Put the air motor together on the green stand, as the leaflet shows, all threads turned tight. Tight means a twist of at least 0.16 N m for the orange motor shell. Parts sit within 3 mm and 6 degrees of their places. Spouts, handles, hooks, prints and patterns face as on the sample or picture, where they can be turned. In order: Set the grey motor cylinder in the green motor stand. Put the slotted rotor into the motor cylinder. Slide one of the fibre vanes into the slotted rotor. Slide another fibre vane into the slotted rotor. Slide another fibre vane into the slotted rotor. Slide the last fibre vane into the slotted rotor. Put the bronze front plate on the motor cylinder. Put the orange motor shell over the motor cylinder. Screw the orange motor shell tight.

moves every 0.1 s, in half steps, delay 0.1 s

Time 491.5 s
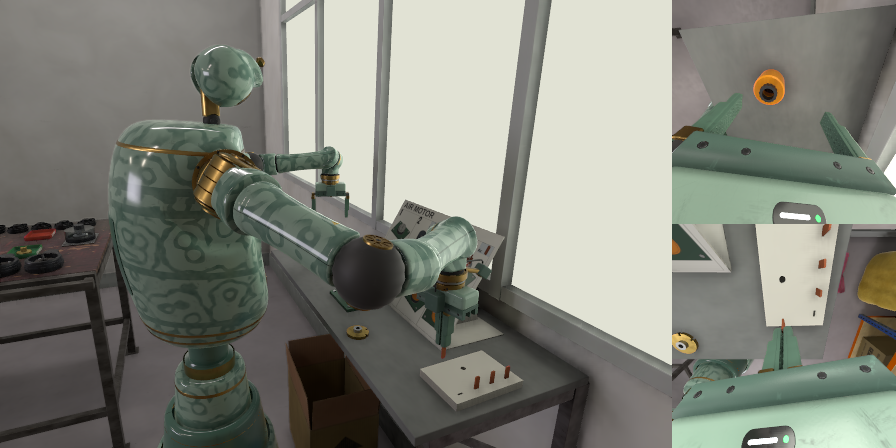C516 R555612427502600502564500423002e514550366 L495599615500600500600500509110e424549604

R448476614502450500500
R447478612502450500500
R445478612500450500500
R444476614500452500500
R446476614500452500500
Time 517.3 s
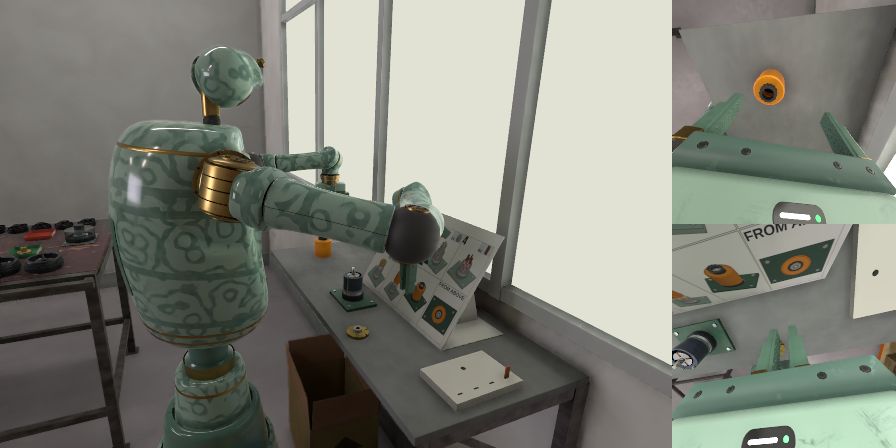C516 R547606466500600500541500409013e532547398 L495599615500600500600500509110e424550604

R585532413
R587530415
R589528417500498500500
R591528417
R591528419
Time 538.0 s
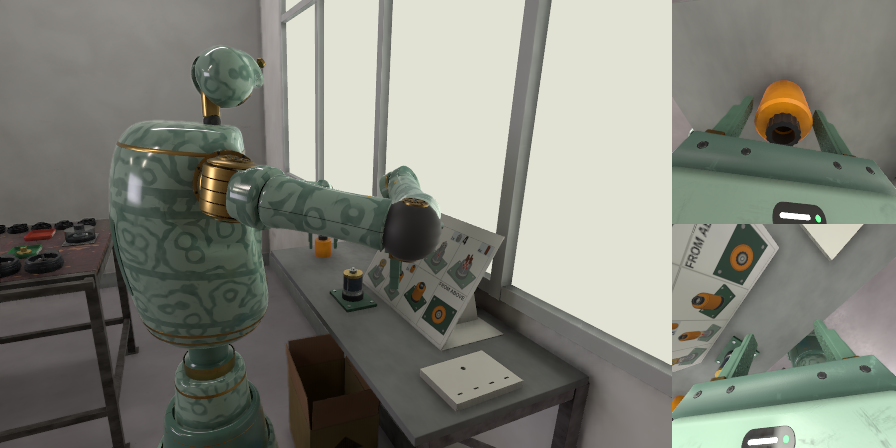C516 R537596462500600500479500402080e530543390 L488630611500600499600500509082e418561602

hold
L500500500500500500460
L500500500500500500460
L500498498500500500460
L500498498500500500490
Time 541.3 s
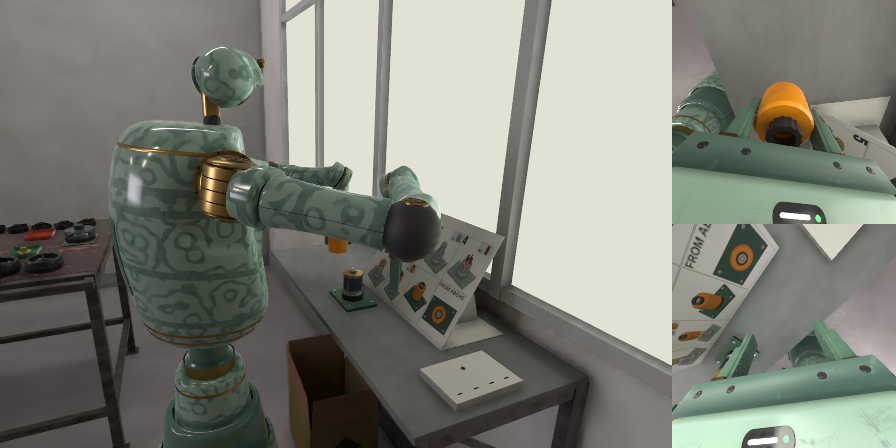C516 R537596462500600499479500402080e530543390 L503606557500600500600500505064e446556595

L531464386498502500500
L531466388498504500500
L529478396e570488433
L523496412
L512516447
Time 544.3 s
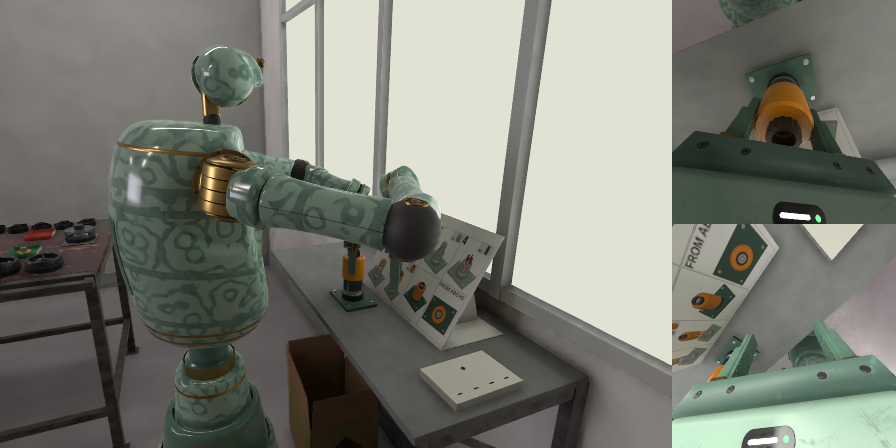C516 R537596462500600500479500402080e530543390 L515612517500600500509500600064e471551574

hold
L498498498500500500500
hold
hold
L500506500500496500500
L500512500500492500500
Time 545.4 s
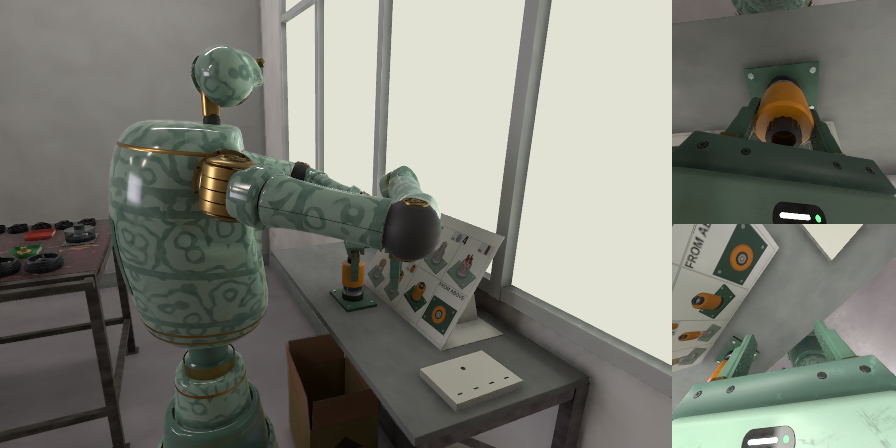C516 R537596462500600500479500402080e530543390 L514618517500600500488500599064e471553574

L498512500500448500500
L498508498498444500500
L498504498498446500500e500502500
L498502500500448500500
L500502500500450500500
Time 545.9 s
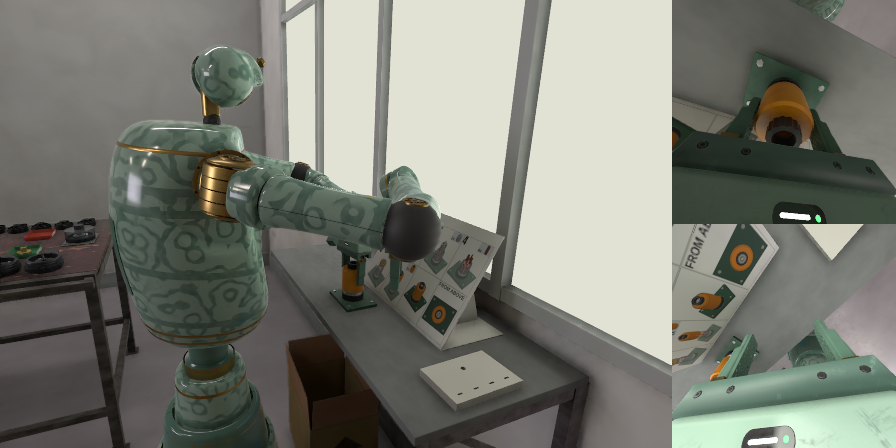C516 R537596462500600500479500402080e530543390 L514621517500600500443500582064e471554573

L500502500500462500500
L500502500500476500500
L498504500
L498504500
L498502500500500500500
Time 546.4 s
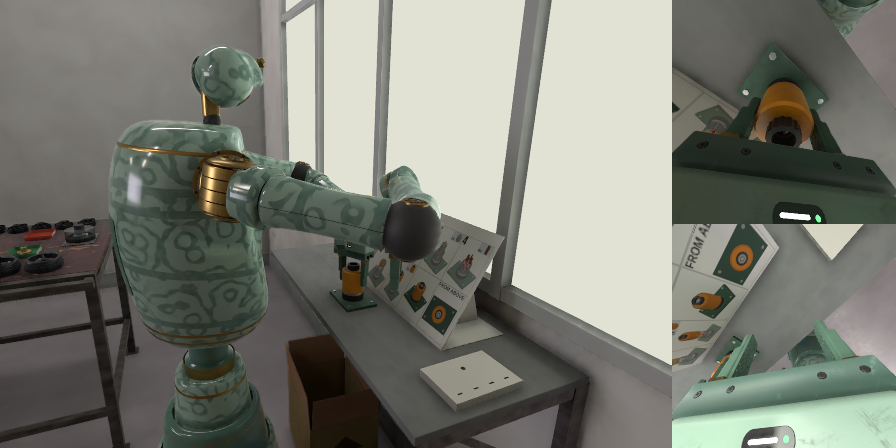C516 R537596462500600500479500402080e530543390 L515622517500600500421500562064e472553573

L498502500
hold
hold
L498502500500536500500
L498500500500576500500
L500500500500602500500
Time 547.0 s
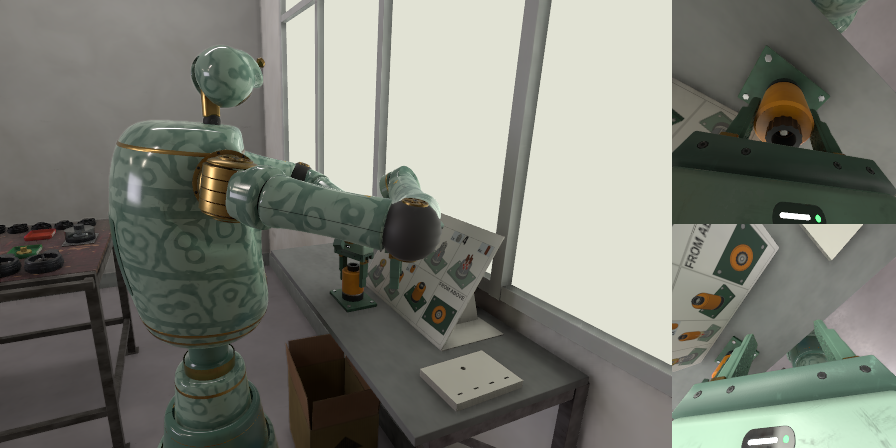C516 R537596462500600500479500402080e530543390 L514623517500600500434500575064e472554573

L500500500500614500500
L500500500500618500500
L500500500500618500500
L500500500500620500500e492524497
L500500500500620500500
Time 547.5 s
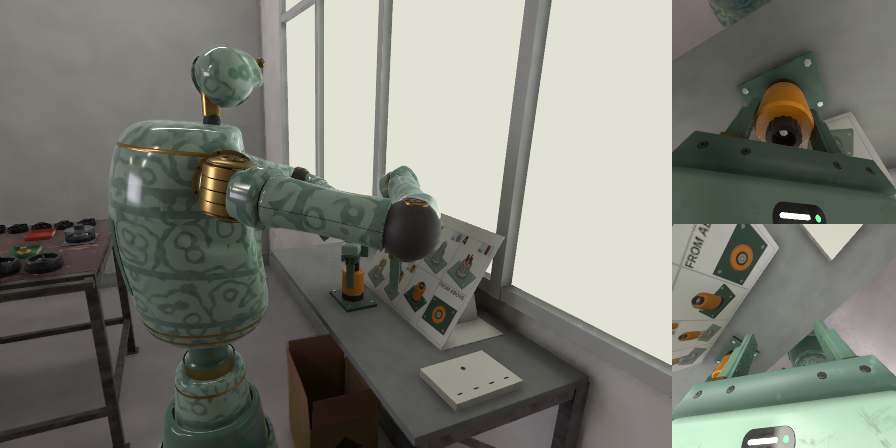C516 R537596462500600500479500402080e530543390 L514623517500600500534500594064e470557573

L500500500500618500500
L500500500500618500500
L500500500500620500500
L500500500500620500500
L500500498500620500500
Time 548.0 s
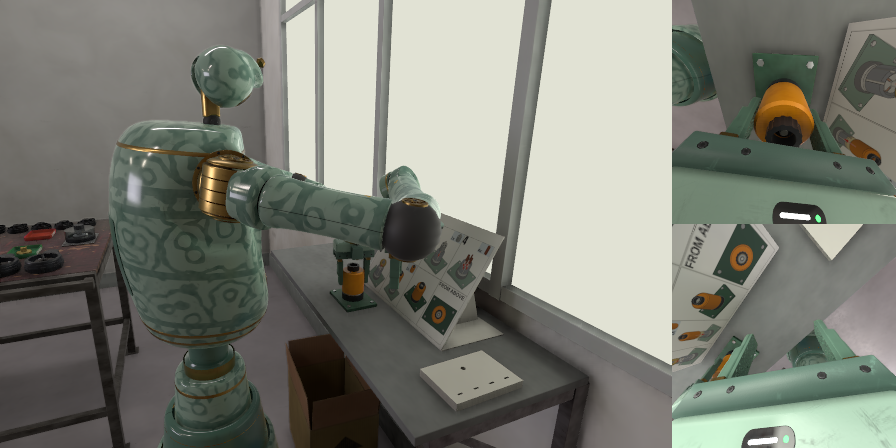C516 R537596462500600500479500402080e530543390 L515623517500600500599500511064e469562572

L500500498500618500500
L500500498500618500500
L500500498500620500500
L500500498500620500500e493520493
L500500498500620500500
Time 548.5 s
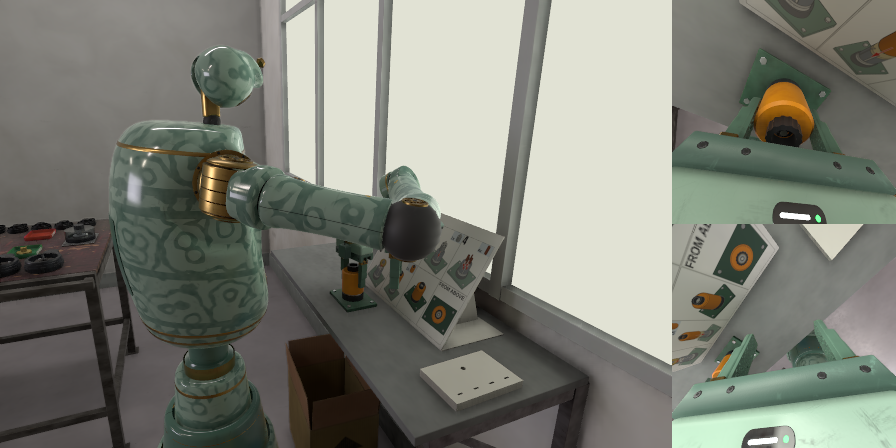C516 R537596462500600500479500402080e530543390 L515623517500600500554500416064e468566571

L500500498500620500500
L500500498500618500500
L500500498500610500500
L500500500500600500500
L500498500500570500500
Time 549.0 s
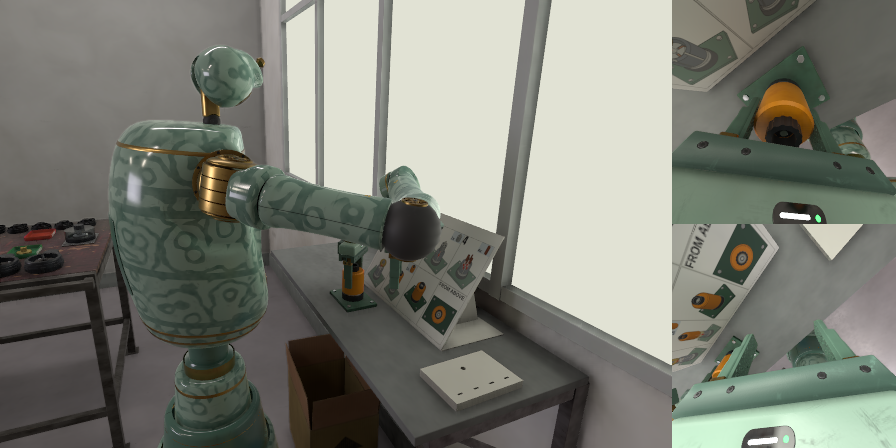C516 R536596462500600500479500402080e530543390 L515623517500600500452500412064e466570570

L500500500500536500510
L500500500500514500500
hold
hold
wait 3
L498498500500464500500e498502500
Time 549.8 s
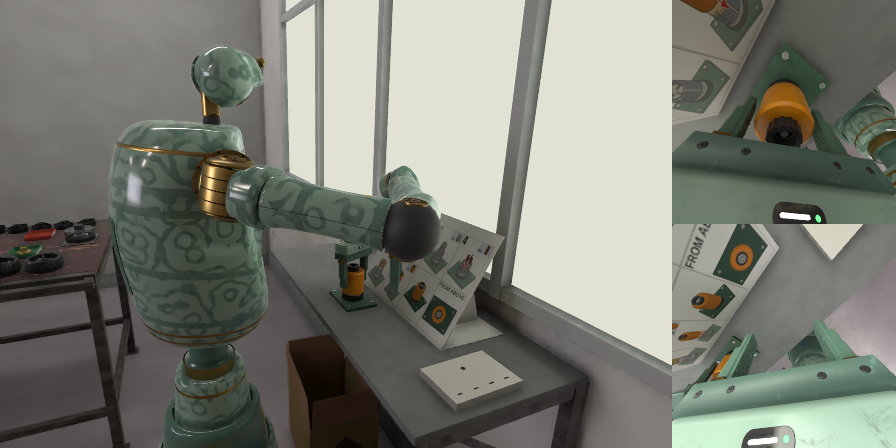C516 R537596462500600500479500402080e530543390 L515623517500600500431500428074e466571569

L498498500500424500500
L498500500500400500500
L498500500500388500500
L498500500500382500500
L500498500500382500500
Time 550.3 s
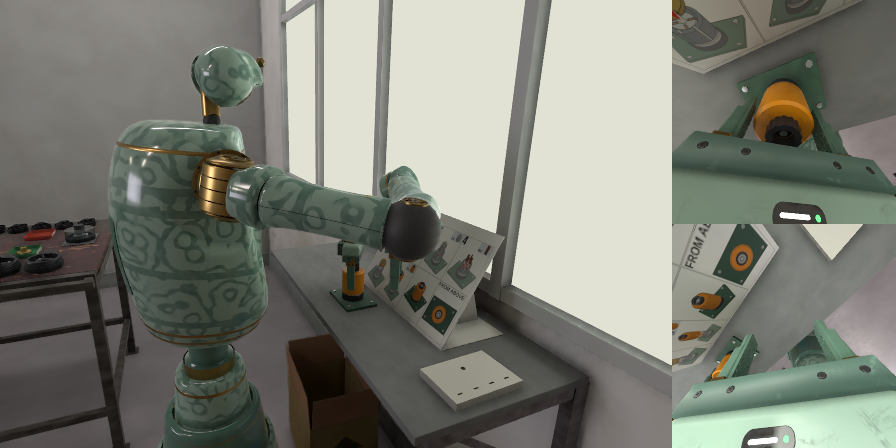C516 R537596462500600500479500402080e530543390 L515623517500600500493500400074e466569570

L500498500500382500500e504490504
L500498500500382500500
L498500500500382500500
L498500500500382500500
L498498500500382500500
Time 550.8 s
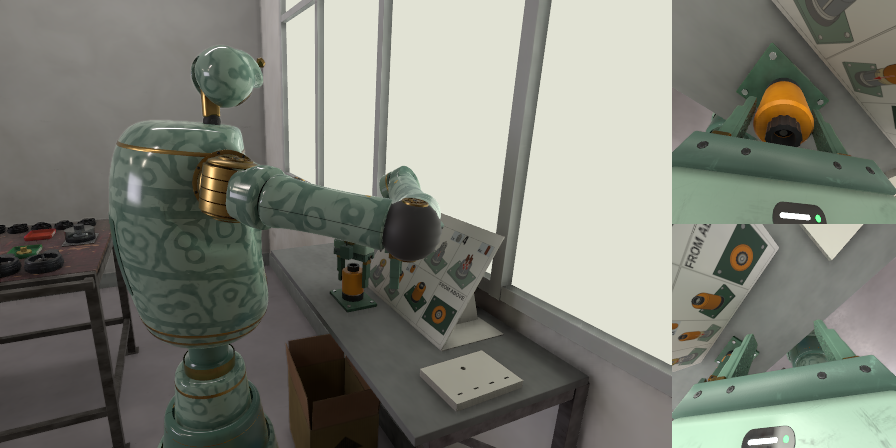C516 R537596462500600500479500402080e530543390 L515623517500600500586500449074e468565572

L500498500500382500500e504490502
L500498500498382500500
L498500500498382500500
L498500500500382502500
L500498500500382502500
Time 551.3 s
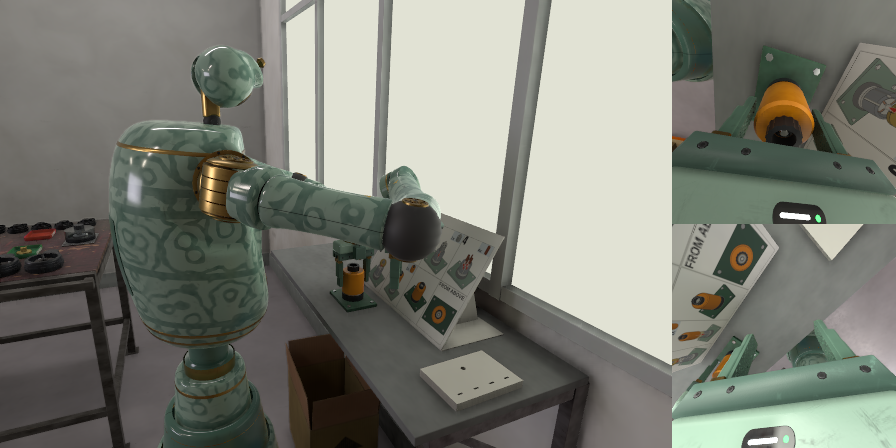C516 R537596462500600500479500402080e530543390 L515623517501600500584500554074e469561573

L500498498500380500500
L498500500500380500500e504488500
L498500500500382500500
L500498500500384500500
L500498500500390500500
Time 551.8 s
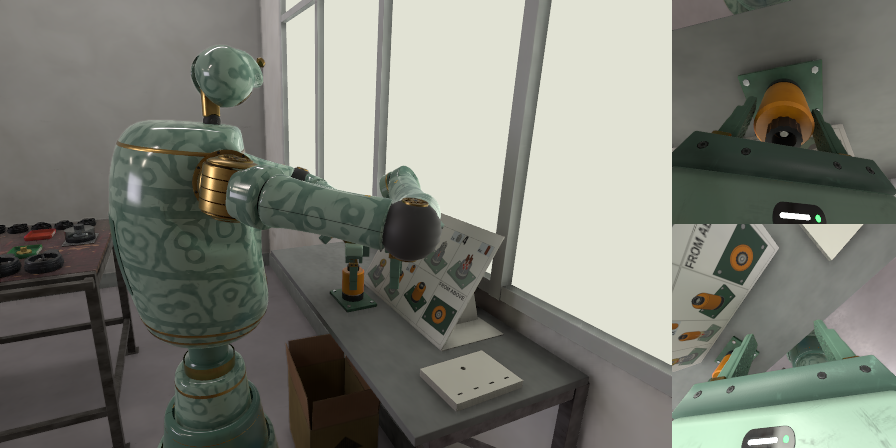C516 R537596462500600500479500402080e530543390 L514623517500600500489500599074e470557573

L498500500500400500500
L498498500500432500500
L498498500498464500460
L500500500500486500460
L500500500500496500460
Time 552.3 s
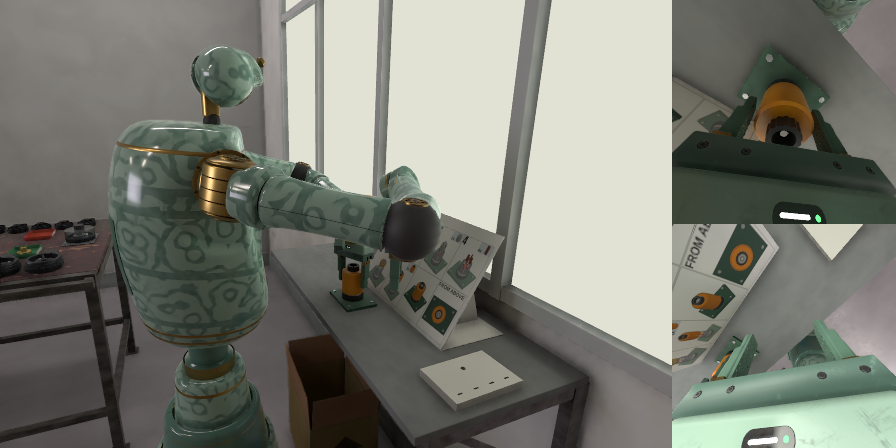C516 R537596462500600500479500402080e530543390 L514623517500600500425500566073e472553573

L500500500500500500490
L500500500500500500490
L500500500500500500490
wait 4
L500500500500538500500e496512500
L500500500500576500500
L500500500500600500500
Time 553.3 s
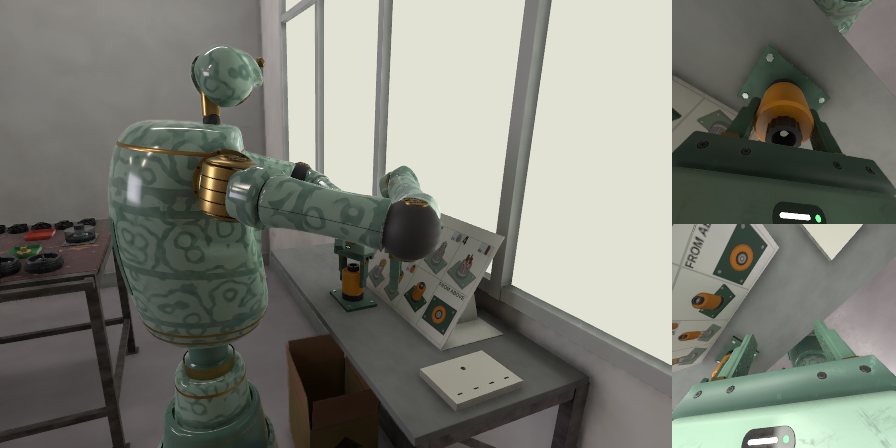C516 R537596462500600500479500402080e530543390 L515623517500600500431500572064e471554573

L500500500500612500500
L500500500500618500500
L500500500500618500500
L500500500500618500500
L500500500500618500500
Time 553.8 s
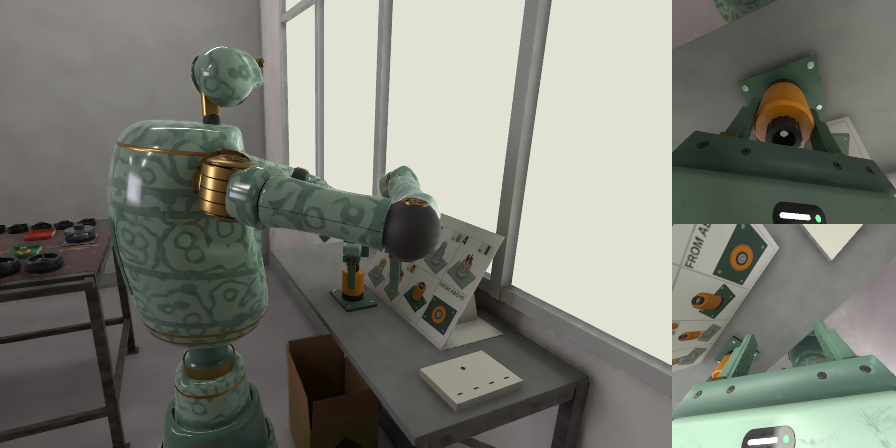C516 R537596462500600500479500402080e530543390 L514623517500600500526500597064e470558573

L500500500500618500500
L500500500500618500500e492522497
L500500498500618500500
L500500498498618500500
L500500498498618500500
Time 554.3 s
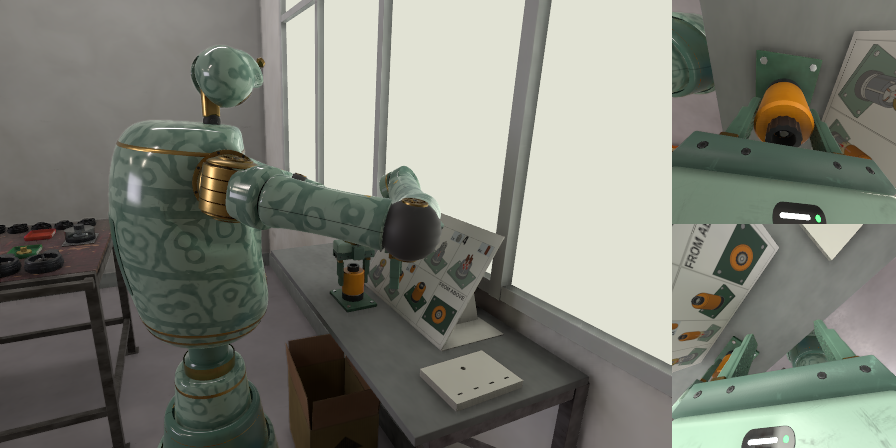C516 R537596462500600500479500402080e530543390 L515623517500600500595500531064e469563572

L498500498500618500500
L498500498500618500500
L498500498498620500500
L498500500498620500500
L498500500500618500500
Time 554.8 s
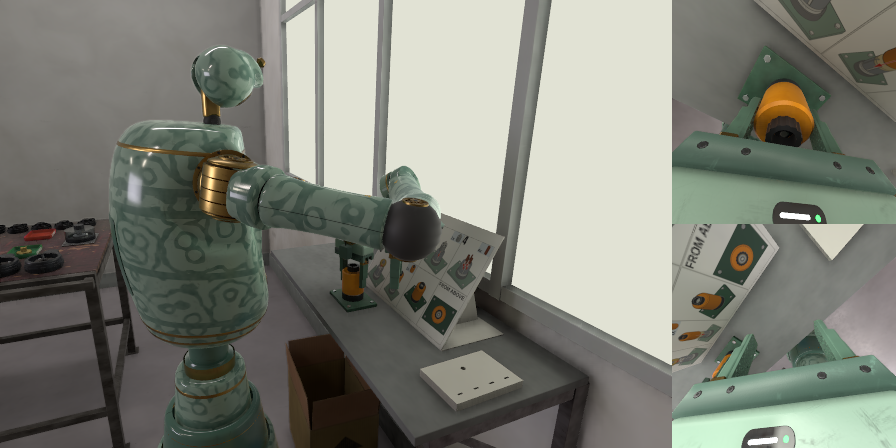C516 R537596462500600500479500402080e530543390 L515623517500600500571500429064e467566571

L498500500500618500500e493520493
L498500500500618500500
L498500500500612500500
L498500500500598500500
L498500500500568500500
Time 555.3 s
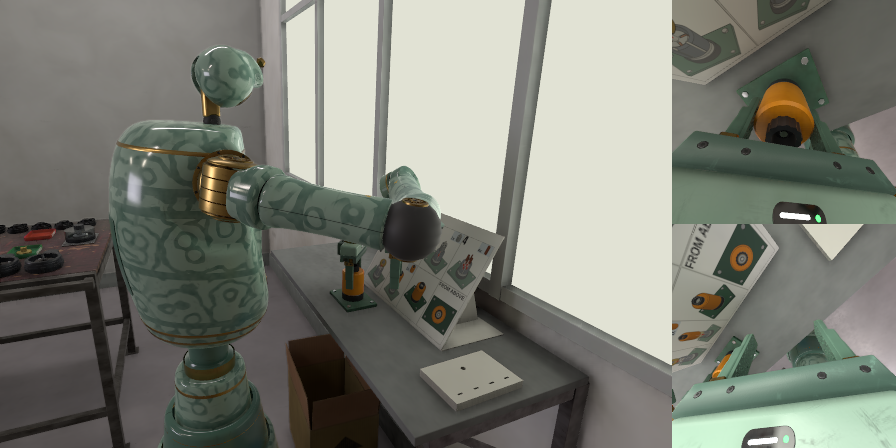C516 R537596462500600500479500402080e530543390 L515623517500600500459500409064e466570570

L498500500500536500510
L498500500500514500500
L498498500500504500500
L500498500
hold
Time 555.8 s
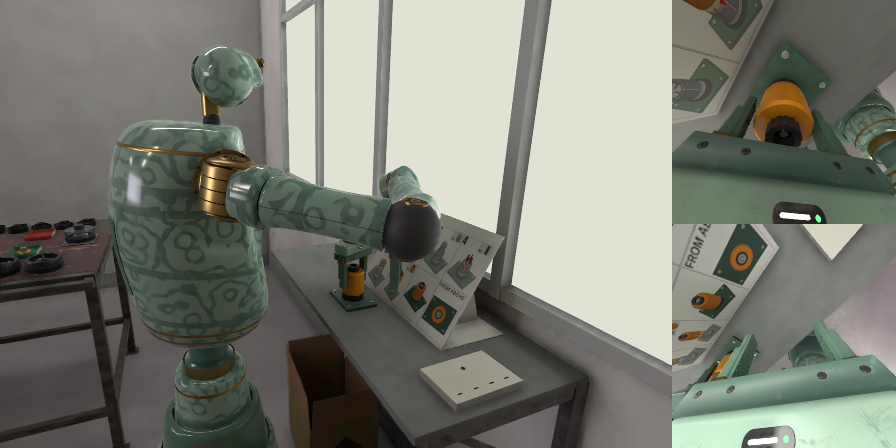C516 R537596462500600500479500402080e530543390 L514623517500600500431500428074e465571569

hold
hold
L498498500500464500500
L498498500498424500500
L500500500498400500500e502494504
L500500500500388500500
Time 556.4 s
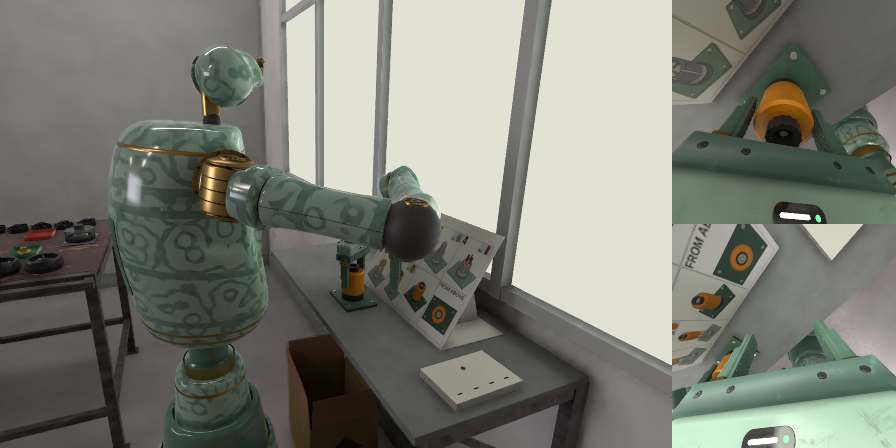C516 R537596462500600500479500402080e530543390 L514623517500600500453500412074e466570570

L498500500500382500500
L498498500500380500500
L500498500500380502500
L500498500500382502500e504490500
L498500500500382500500
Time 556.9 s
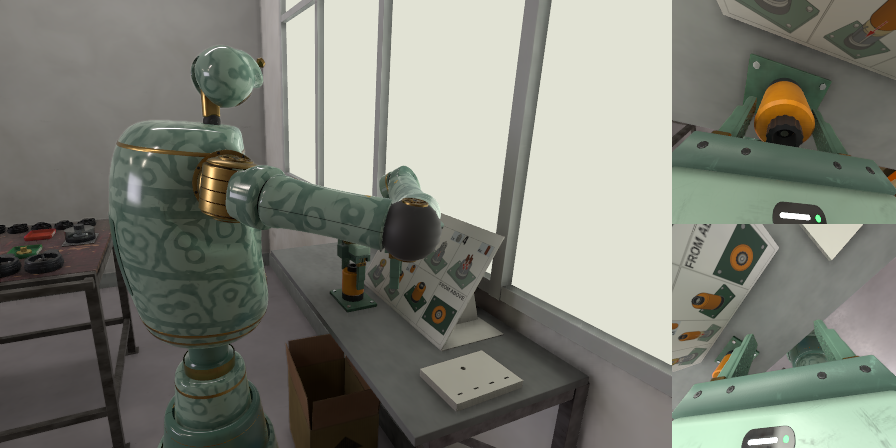C516 R537596462500600500479500402080e530543390 L515623517500600500556500417074e467566571

L498500500500380500500
L500500500500382500500
L500498500500382500500
L500498500500380500500
L498498500500380502500
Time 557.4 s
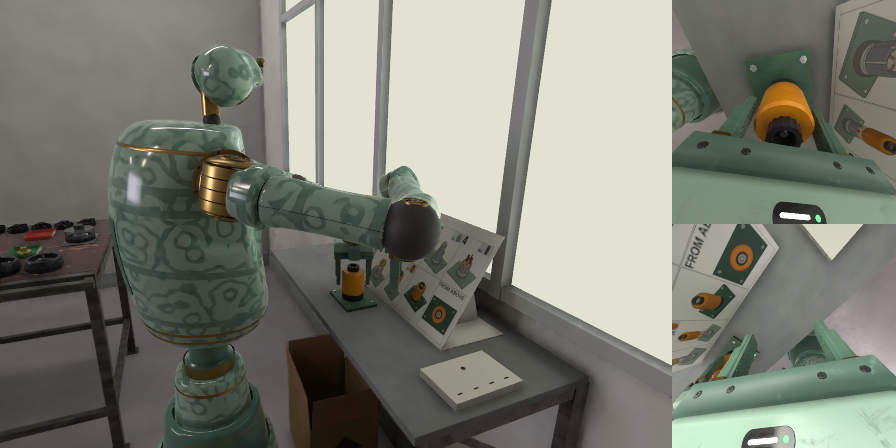C516 R537596462500600500479500402080e530543390 L515623517501600500599499513074e468563572

L498500500500382502500e504492500
L500498500500382500500
L498500498500382500500
L498500500500382500500
L500498500500380500500
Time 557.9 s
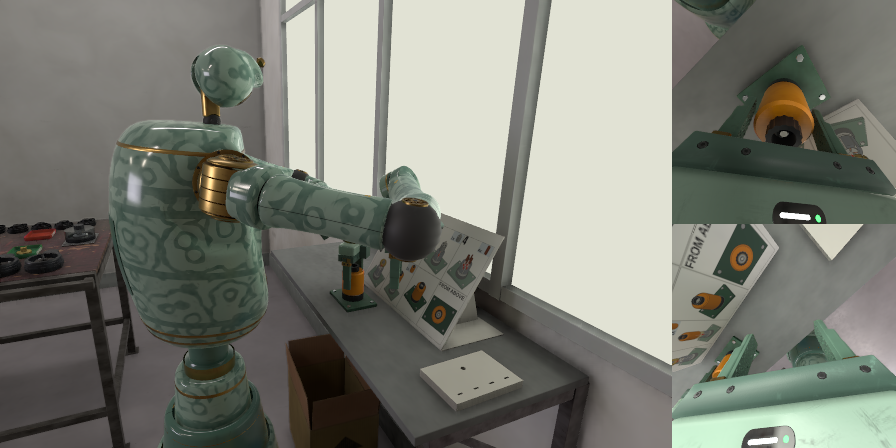C516 R537596462500600500479500402080e530543390 L514623517500600500532500595074e470559573

L500498500500382500500
L500498500500390500500
L498500500498400500500e500494502
L498500500500432500500
L498500500500464500460
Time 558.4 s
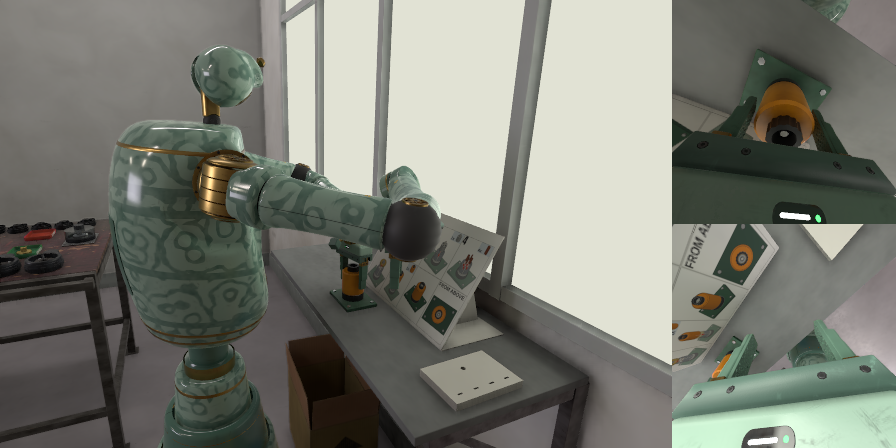C516 R537596462500600500479500402080e530543390 L515623517500600500434500575074e471555573

L500498500500486500460
L500498500500496500460
L500498500500500500490
L500498500500500500490
L500498500500500500490
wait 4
L500498500500538500500
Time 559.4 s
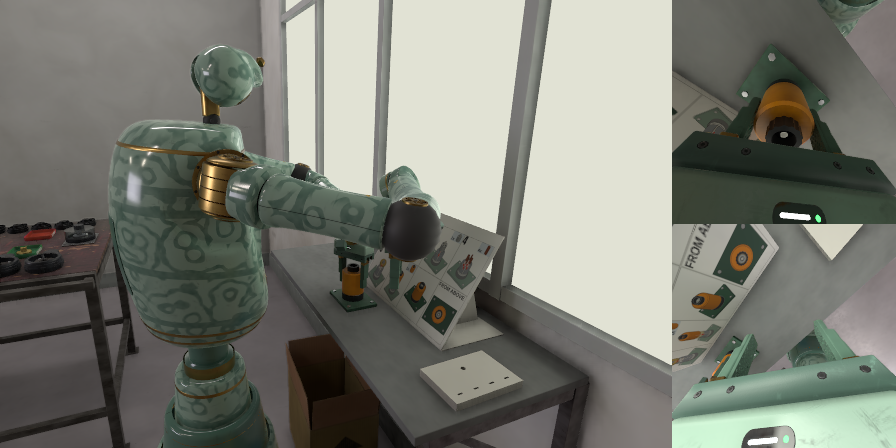C516 R537596462500600500479500402080e530543390 L515623517500600500422500563064e471554573

L500498500500576500500
L500498500500600500500
L500498500500612500500
L500498500500618500500
L500498500500618500500
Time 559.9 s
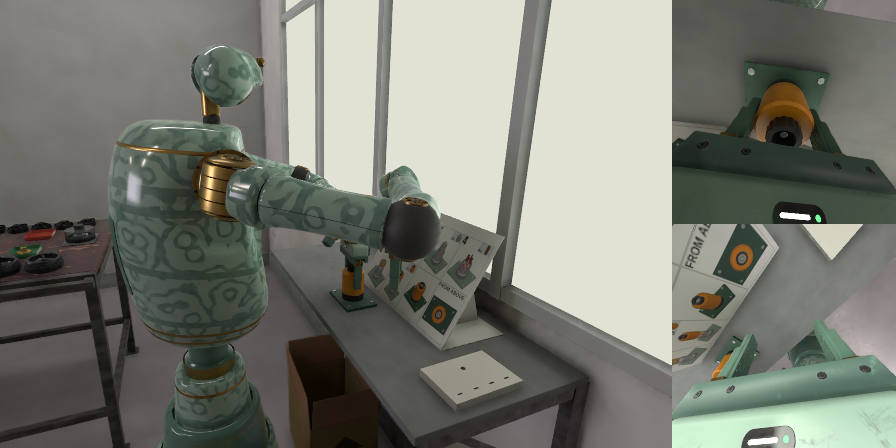C516 R537596462500600500479500402080e530543390 L514623517500600500480500598064e471557573

L500498500498618500500
L500498500498620500500
L500498500498620500500e492522499
L500498500498618500500
L500498498498618500500
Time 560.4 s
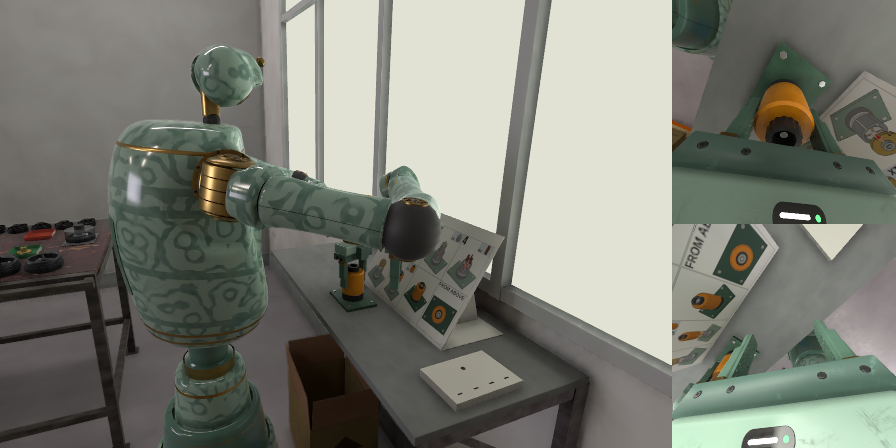C516 R537596462500600500479500402080e530543390 L514624517500600500579500561064e469561572

L500498498498618500500
L498498498498620500500
L498498500500620500500
L498498500500618500500
L498498500500618500500
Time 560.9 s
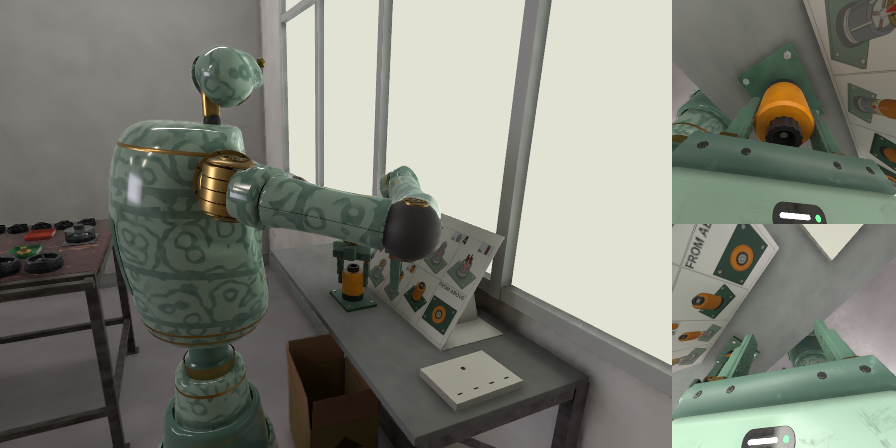C516 R537596462500600500479500402080e530543390 L515624517500600500590500456064e468565572

L498498500500620500500e493518493
L498498500500620500500
L498498500500618500500
L498498500500618500500
L498498500500612500500
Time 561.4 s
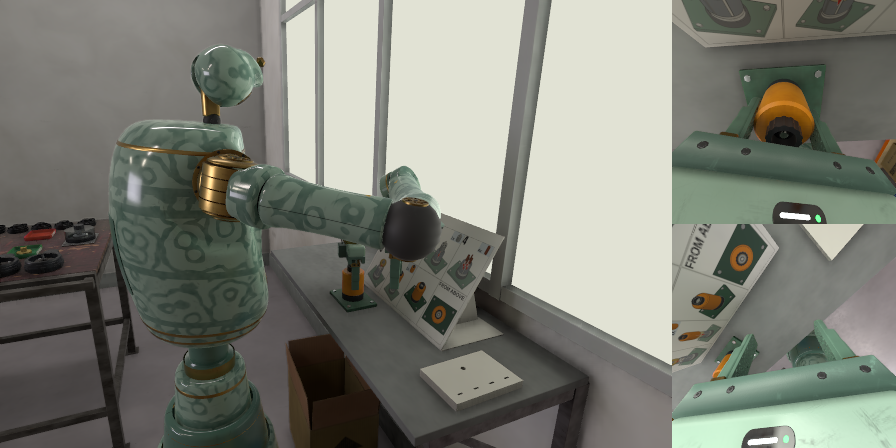C516 R537596462500600500479500402080e530543390 L515624517500600500501500400064e466569570

L498498500500600500500
L498498500500568500500
L498498500500536500510
L498498500500514500500
L498498500500504500500
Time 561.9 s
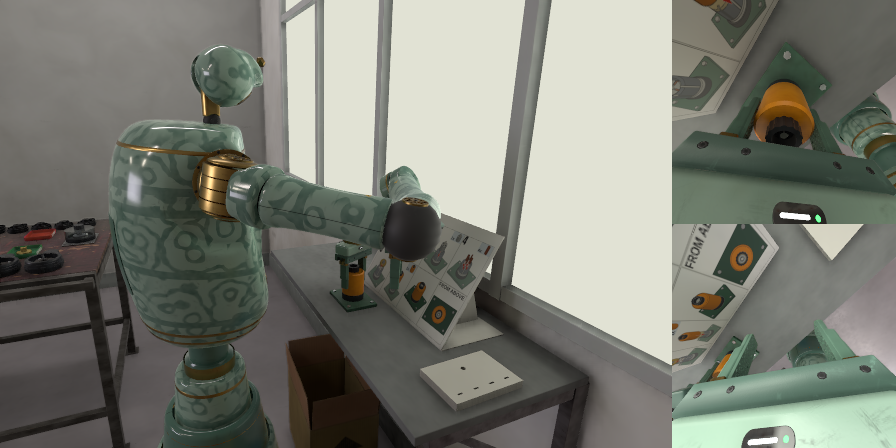C516 R537596462500600500479500402080e530543390 L515624517500600500434500425064e465571569

hold
hold
hold
L500498500500466500500
L500498500500430500500e500498502
L500500500500408500500
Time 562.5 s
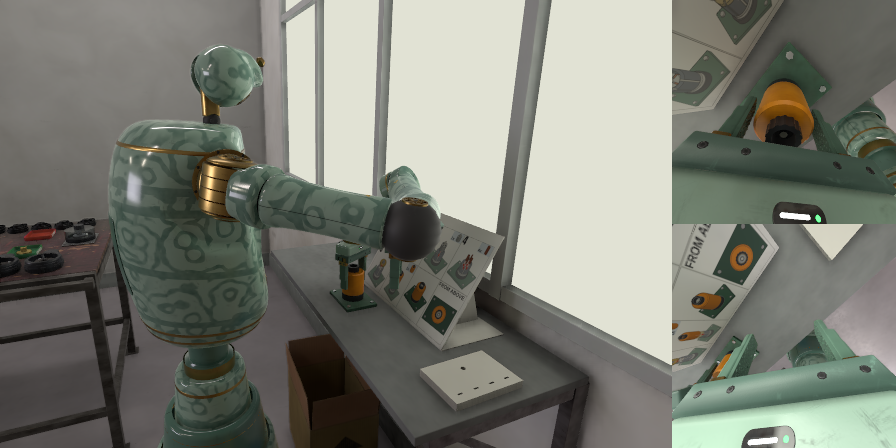C516 R537596462500600500479500402080e530543390 L515623517500600500445500417074e466571570

L498500500500396500500
L498498502500392500500
L498500500500390500500
L500498500500390500500
L500498500500392500500e504492502
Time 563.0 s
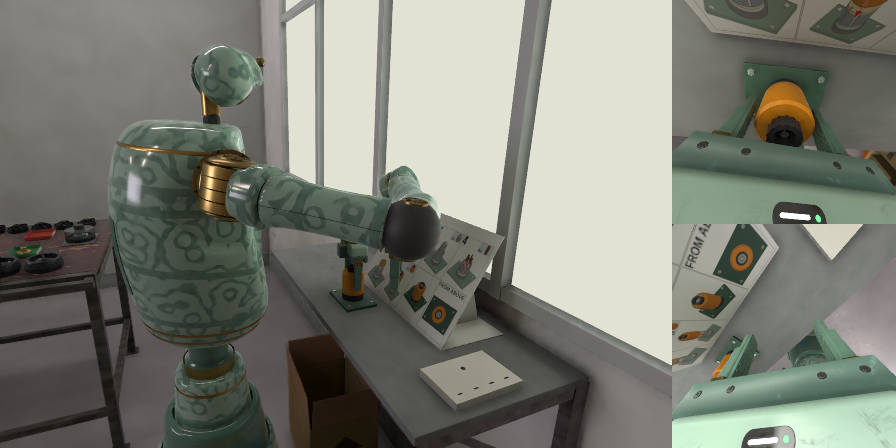C516 R537596462500600500479500402080e530543390 L514624517500600500538500407074e466568571

L500498500500392500500
L498500498498390502500
L498500500500390500500
L500500500500390500500
L500498500500392500500
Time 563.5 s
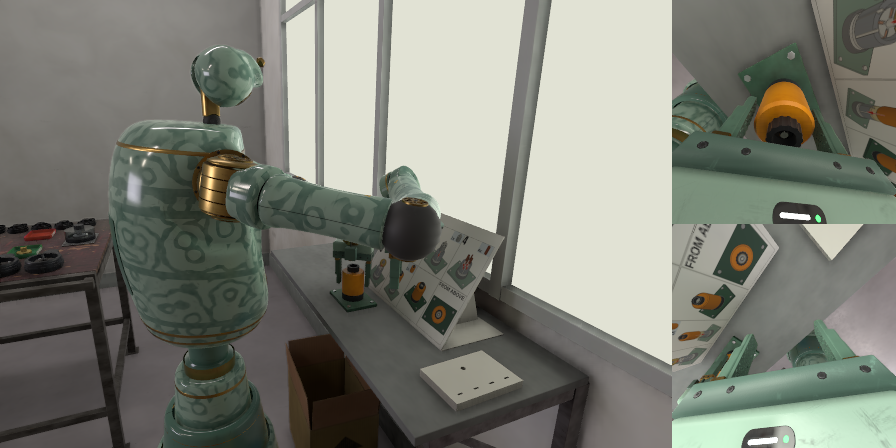C516 R537596462500600500479500402080e530543390 L515624517500600500599500484074e468565572

L498498500500392502500e504492502
L498498500500390500500
L500500500500390500500
L500500500500390500500
L500498498500390500500
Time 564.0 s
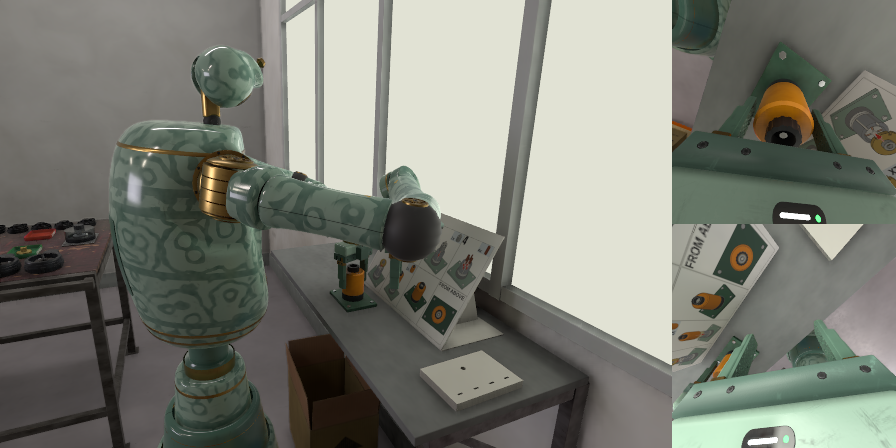C516 R537596462500600500479500402080e530543390 L515624517500600500565500576074e469561573

L498498500500392500500
L498498500498392500500
L498500500498390500500e502492502
L500498500500392500500
L500500500500398502500
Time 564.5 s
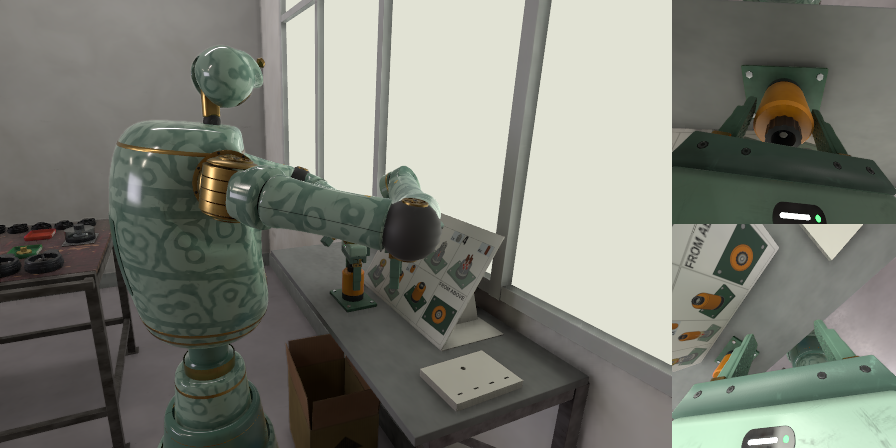C516 R537596462500600500479500402080e530543390 L515624517501600500479500598074e470557573

L498500498500408500500
L498498500500438500500
L500498500500466500460
L500500500500486500460
L498500500500496500460
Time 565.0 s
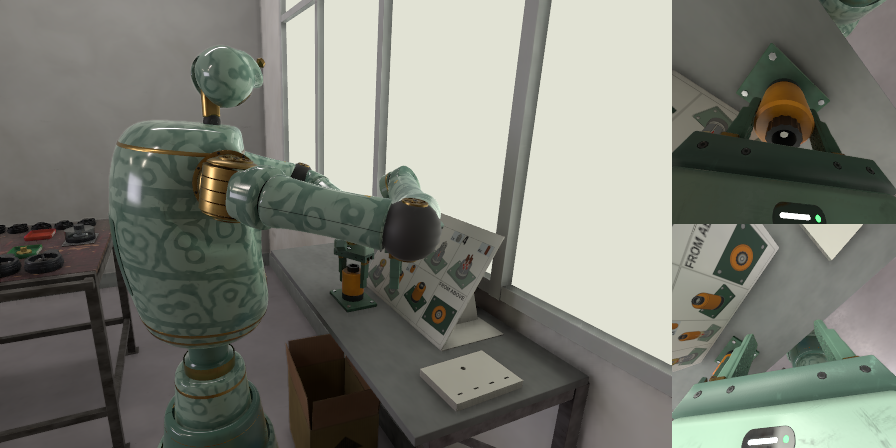C516 R536596462500600500479500402080e530543390 L515624517500600500421500561063e472554573

L498500500500500500490
L498500500500502500490
L498500500500502500490
hold
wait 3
L498500500500532500500
